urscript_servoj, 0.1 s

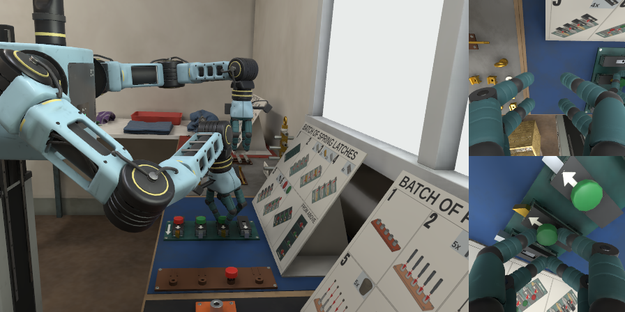R joints 49 20 -64 101 -133 91 118, 460 -3 47, 19 15 -97, -62 79 0, 18, tips 18 -17 131, 19 18 131, -19 5 127, -19 -6 127. L joints 93 45 -87 94 -88 95 -40, 507 197 189, 0 -1 -100, 0 -100 1, 30, tips 19 23 131, 19 -23 131, -19 -23 131, -19 23 131. Torso joints 664. Base. Camera 371 -888 419, 11 97 -24, 99 -10 4
servoj([0.8609, 0.3434, -1.1253, 1.7542, -2.3284, 1.5956, 2.0646]) # right
rq_move(213) # right
set_thumb([0.018, -0.017, 0.131]) # right
set_index([0.019, 0.018, 0.131]) # right
set_middle([-0.019, 0.005, 0.127]) # right
set_ring([-0.019, -0.006, 0.127]) # right
servoj([1.6198, 0.7812, -1.5121, 1.6403, -1.5296, 1.6539, -0.7053]) # left
rq_move(187) # left
set_thumb([0.019, 0.023, 0.131]) # left
set_index([0.019, -0.023, 0.131]) # left
set_middle([-0.019, -0.023, 0.131]) # left
set_ring([-0.019, 0.023, 0.131]) # left
set_torso([0.664])
set_base([0.000, 0.000, 0.0000])

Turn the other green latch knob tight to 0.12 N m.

servoj([0.8192, 0.2898, -1.0969, 1.7517, -2.4614, 1.6923, 2.4394]) # right
rq_move(247) # right
set_thumb([0.018, -0.001, 0.125]) # right
set_index([0.019, -0.007, 0.120]) # right
set_middle([-0.019, -0.005, 0.121]) # right
set_ring([-0.019, 0.005, 0.121]) # right
set_thumb([0.019, 0.024, 0.131]) # left
set_middle([-0.019, -0.024, 0.131]) # left
set_base([0.000, 0.000, -0.0001])
